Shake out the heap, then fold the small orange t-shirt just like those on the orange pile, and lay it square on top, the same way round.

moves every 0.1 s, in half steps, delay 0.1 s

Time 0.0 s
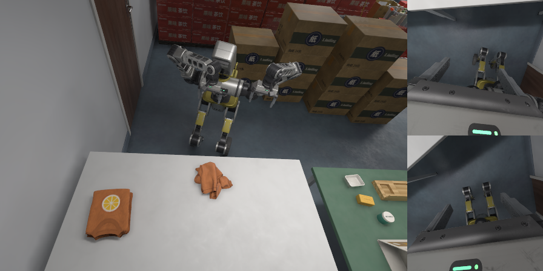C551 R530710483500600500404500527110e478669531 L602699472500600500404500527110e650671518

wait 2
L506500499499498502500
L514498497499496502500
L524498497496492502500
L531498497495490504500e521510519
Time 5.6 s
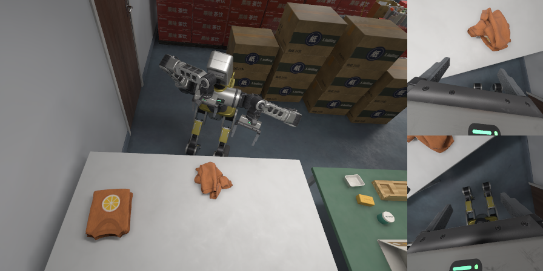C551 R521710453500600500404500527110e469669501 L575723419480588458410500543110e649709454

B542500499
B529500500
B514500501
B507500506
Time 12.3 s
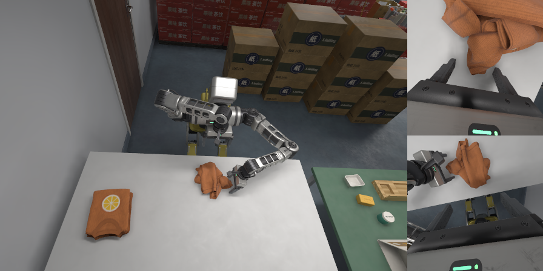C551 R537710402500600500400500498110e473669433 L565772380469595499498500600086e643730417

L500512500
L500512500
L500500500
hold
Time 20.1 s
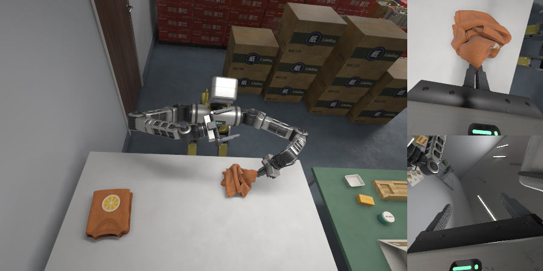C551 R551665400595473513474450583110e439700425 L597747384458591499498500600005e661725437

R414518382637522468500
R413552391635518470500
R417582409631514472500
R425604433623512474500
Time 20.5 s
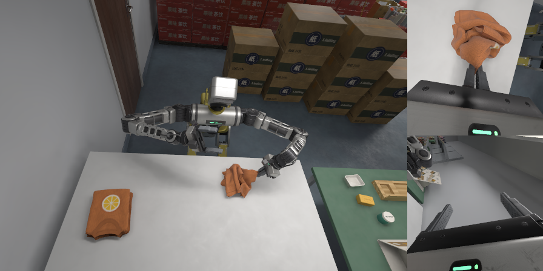C551 R532672376586465463465407507110e428713431 L597747384458591499498500600005e661725437

R434618454616510476500
R443622477610510479500
R454618500600510482500
R463612515588508486500e480524540
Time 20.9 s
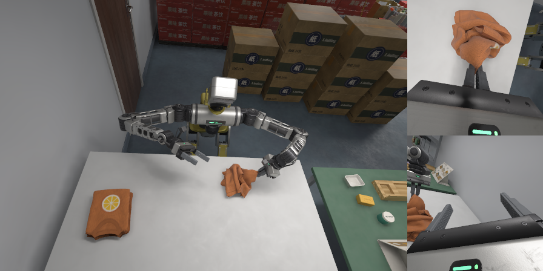C551 R519697368578496438449439439110e420721440 L597747384458591499498500600005e661725437

R470600525578506489500e484522533
R477586530566506492500e487516530
R483568532555506494500e489508526
R487552530542504495500e495508518
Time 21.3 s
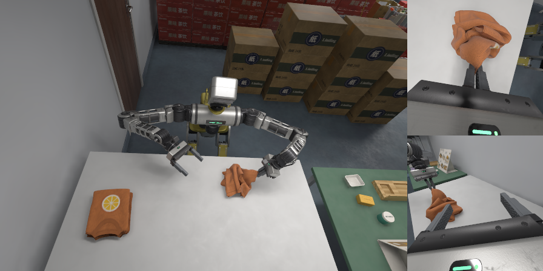C551 R512717374576524440442484420110e416726448 L597747384458591499498500600005e661725437

R491536523528502498500
R495520511516502499500
R499508504
R500502500502500501500
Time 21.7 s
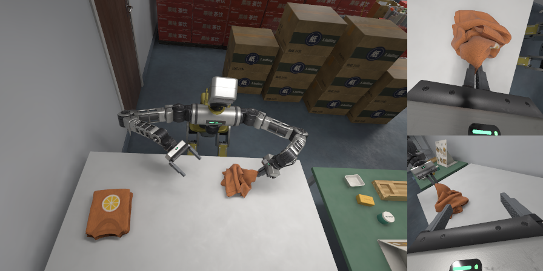C551 R511724378575534443440500420110e415727452 L597747384458591499498500600005e661725437

hold
hold
hold
R500494500 L500494500
R500484500e500484500 L500484500e502484501
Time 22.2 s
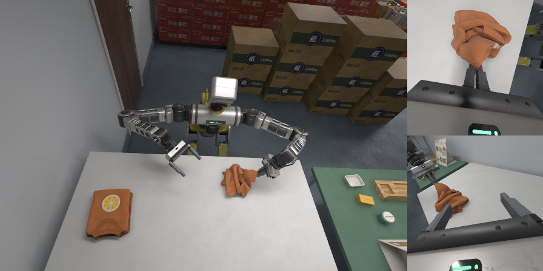C551 R511724378575534444440500420110e415727451 L597747384458591499498500600005e661725437

R500470500e499468502 L500470500e502468501
R502458501e499454502 L500458500e501456503
R500450500e501456498 L500448500e498456499
R500454500e502466497 L500454500e499464497
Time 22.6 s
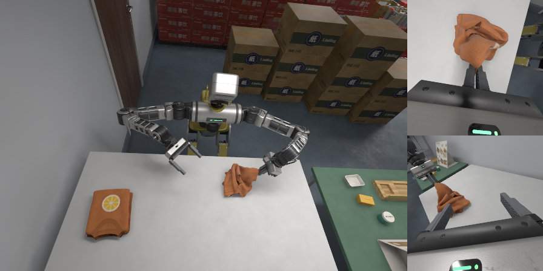C551 R511718378575534444440500420110e415721451 L597741384458591499498500600005e661719437

R500462500e501466498 L500460500e502464501
R500462500e500462500 L500462500e502462501
R500458500e499458502 L500460500e502460501
R500458500e499456502 L500458500e502458501
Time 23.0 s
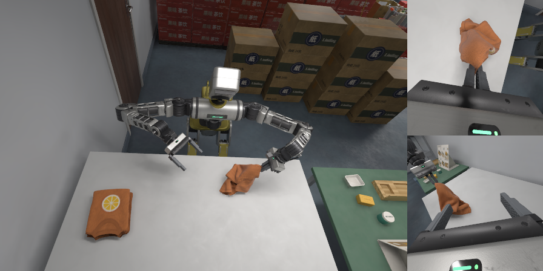C551 R511708378575534444440500420110e415713451 L597731384458591499498500600005e661710437

R500454500e500454500 L500454500e502456501
R500456500e499454502 L500456500e502456501
R500456500e500454500 L500456500e502454501
R500458500e499456502 L500458500e501456503
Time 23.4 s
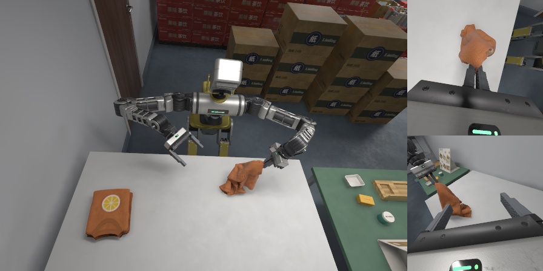C551 R511699378575534444440500420110e415703451 L597721384458591499498500600005e661701436

R500466500e499464502 L500466500e502466501
R500480500e499472504 L500480500e503476502
Le504486505
hold
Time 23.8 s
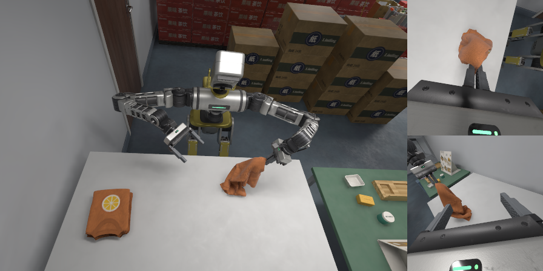C551 R511692378575534444440500420110e415695451 L597714384458591499498500600005e661693437

hold
hold
hold
L493480503500498507500
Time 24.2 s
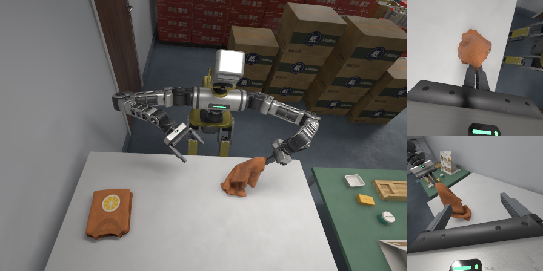C551 R511692378575534444440500420110e415694452 L597714384458591499498500600005e661692437

L486460503500496514500
L481448504500496514500
L475442505500496514500
L472436505500496514500
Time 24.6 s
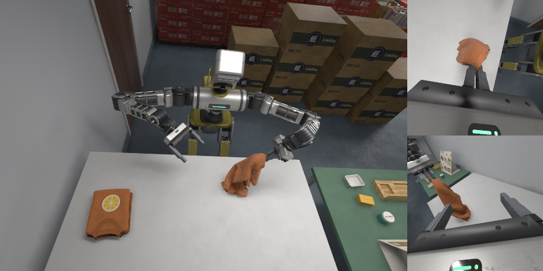C551 R511692378575534444440500420110e415694451 L594706385451587498495500600005e661691437

L471432504500496514500
L469430506500496514500
L467430506499496516500
L468436504499496516500e490476493
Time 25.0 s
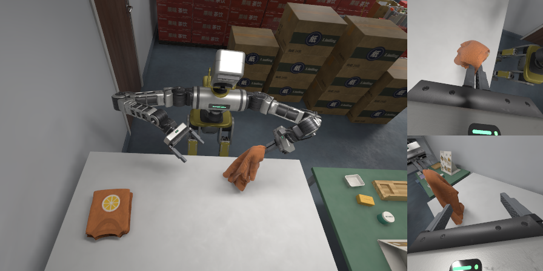C551 R511692378575534444440500420110e415694451 L588691386442581495492500600005e659688434

L468440504500496514500
L465440505500496514500
L462442505498496513500
L461444504497494515500
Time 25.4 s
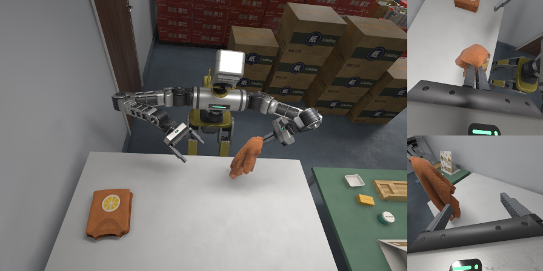C551 R511692378575534444440500420110e415695451 L580678387434575493489500599005e656683432

L458444505497494515500
L457444506499496516500
L457446506500496514500
L459452503498496513500
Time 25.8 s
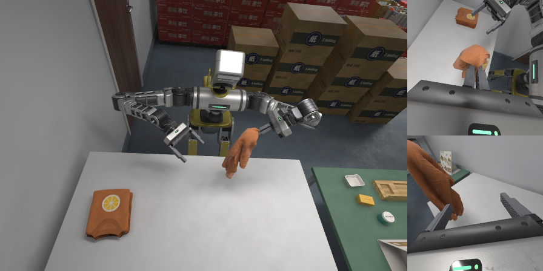C551 R511692378575534444440500420110e415695451 L571666388426567489485500599005e652679428

L463456504497494515500e489482495
L471466504497494515500e496490499
L479476502498496513500e499496502
L487486501499498509500
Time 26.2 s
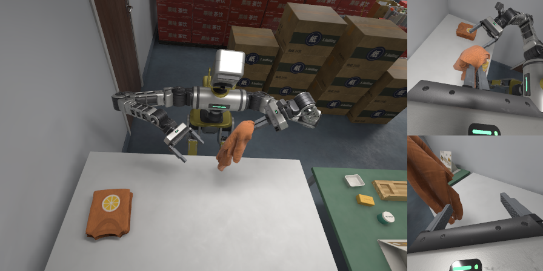C551 R511692378575534444440500420110e415694451 L564657389421559485482500598005e649676427

hold
hold
hold
hold
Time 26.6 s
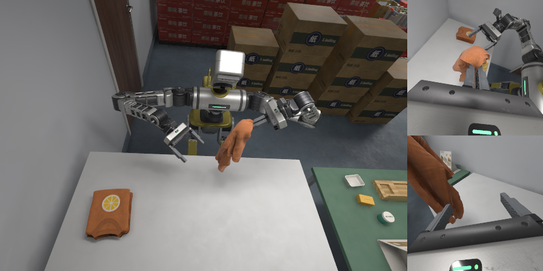C551 R511692378575534444440500420110e415695451 L563656389419557484481500598005e649675427

hold
hold
hold
hold
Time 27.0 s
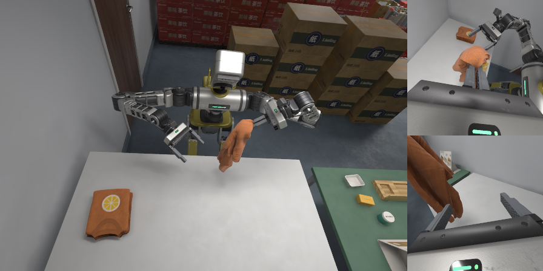C551 R511692378575534444440500420110e415695451 L563656389419557484481500598005e649675427

hold
hold
hold
hold
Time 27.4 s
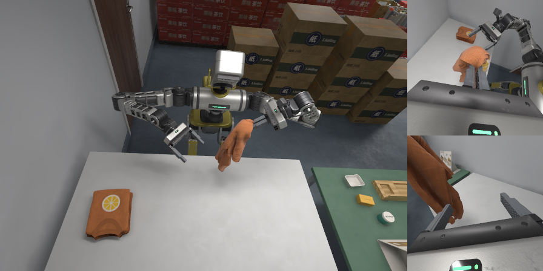C551 R511692378575534444440500420110e415695451 L563656389419557484481500598005e649675427

hold
hold
hold
hold
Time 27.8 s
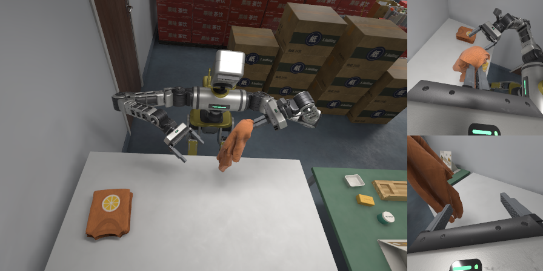C551 R511692378575534444440500420110e415695451 L563656389419557484481500598005e649675427

hold
hold
hold
hold
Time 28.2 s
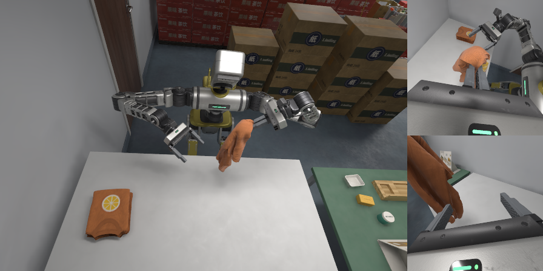C551 R511692378575534444440500420110e415695451 L563656389419557484481500598005e649675427

hold
hold
R503496499499486497494 L504502505500510500500
R507488500498472496488 L508504510500520500500
R512482501497468493500 L508504513500524500500
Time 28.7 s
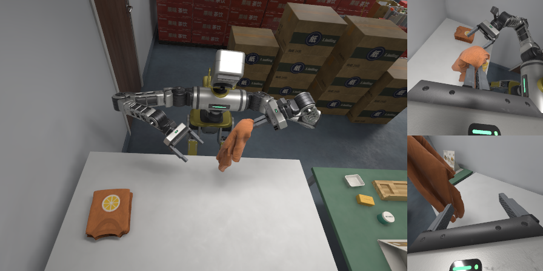C551 R511691378579533449446501416098e415695451 L563657389419557488486500599005e649676427

R515480503496468492494 L510504517500524500500
R517480504496468492500 L511504520500524500500
R519480504497468493494 L512506521501524498500
R521478505497466493500 L512506521501524498500
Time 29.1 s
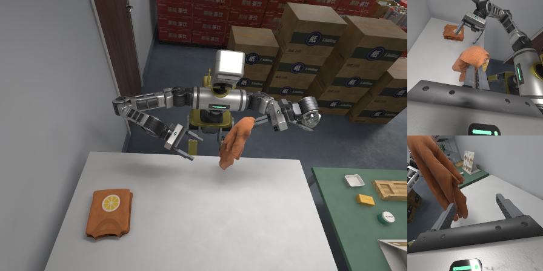C551 R514687379591528469467501405086e417697446 L565658393418557503504500600005e648678425

R521478505496466492494 L512506521500524500500
R521482505497468493500 L512506521502524501500
R523484506498468492495 L512506518502524501500
R524486507500470493500 L510506517500524500500
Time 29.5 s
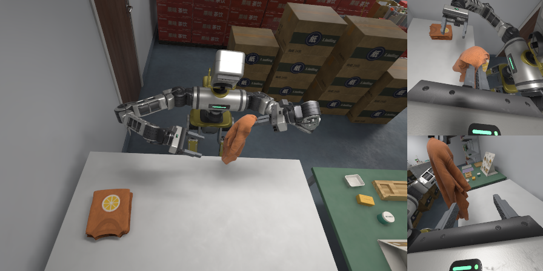C551 R519683380597522492492500400075e422699436 L568659398420557518521499598005e647680423

R526486508501472496495 L509504518500522500500e495502494
R529486511501474496500e539518451 L511504520500520500500e498500499
R535486512502474494495e545528449 L513504519500520500500
R537490513502474494500e549528451 L513504519500520500500
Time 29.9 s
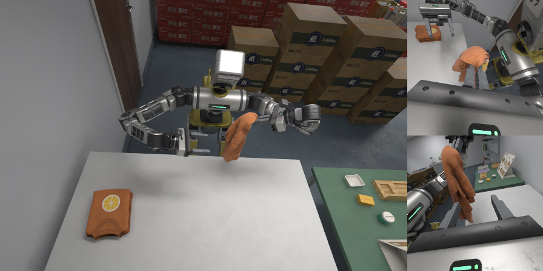C551 R525679382598518513513501401065e429702425 L570660402424557530537500593005e646681421

R537488513501474496495e552524453 L512504518500520500500
R536490515501474496500e556522454 L509504518500520500500
R536492515502474494495e559524458 L510504517500520500500
R534492514502474494500e562520460 L509504516500520500500
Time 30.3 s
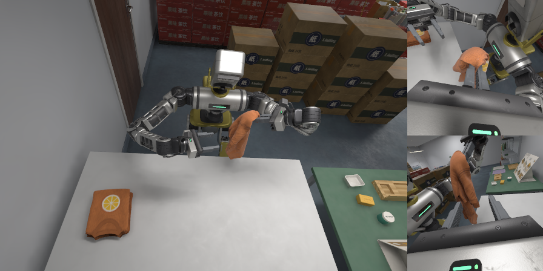C551 R533677385594514532533501405055e441708415 L573661405429557541550500586005e645682420

R530492513501472496495e564518464 L508504513500520500500
R525494510501472496500e563514469 L508502510500522500500
R519496508503476495500e560516473 L504502508500520500500
R511498505502486497500 L501500506500512500500
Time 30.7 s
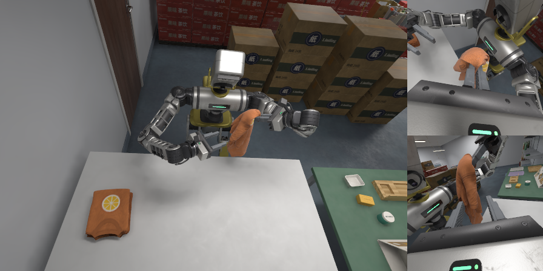C551 R539676388586510551551500414050e455711407 L575662408436557552563500578005e642682418

hold
hold
L500500500
hold
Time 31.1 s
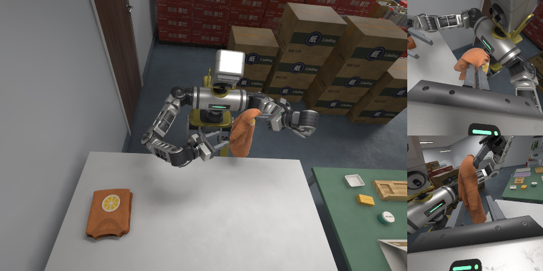C551 R540676388583509554555500416050e459713405 L575662409438557554565500576005e641682417

hold
hold
hold
hold
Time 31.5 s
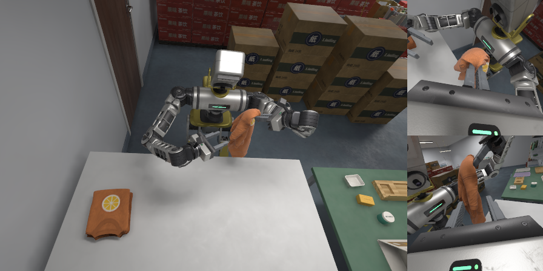C551 R540676388584509554554500416050e459713405 L575662408438557554565500576005e641682417

hold
hold
hold
hold
